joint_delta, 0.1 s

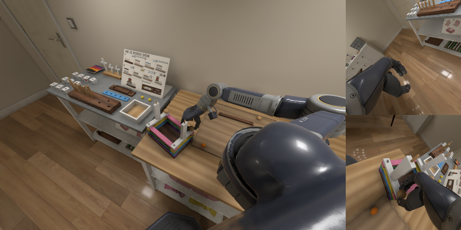R joints 89 88 -102 99 108 -58 -47, 387 -361 122, -12 -10 -99, 63 76 -15, 22, tips 15 28 124, 24 65 125, 6 66 125, -10 41 64, -22 39 58. L joints 87 56 -49 118 58 -102 12, 386 410 251, 0 0 -100, -99 -17 0, 32, tips 15 -23 124, 23 -70 125, 7 -70 125, -10 -40 66, -22 -39 59. Torso joints 609. Base. Head -34 46. Camera 99 -46 651, 57 -39 -72, -56 -83 0

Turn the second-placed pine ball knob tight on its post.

R524565448599369642759485t500507498i499496499m500496499r500500497l501501497 L498504502499503498502501t500500500i500500500m500500500r500500500l501500499 T498 B500500500
